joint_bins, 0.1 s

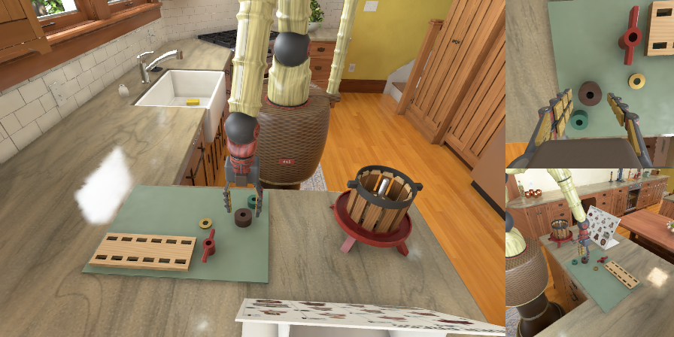R joints 20 14 46 99 1 20 -19, 482 -161 72, 1 0 -100, -4 -100 0, 74. Torso joints 413. Base. Camera 1028 -127 653, -79 -1 -62, -2 100 1

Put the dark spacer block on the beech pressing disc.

128 130 129 127 128 126 128 143 128 128 128 128
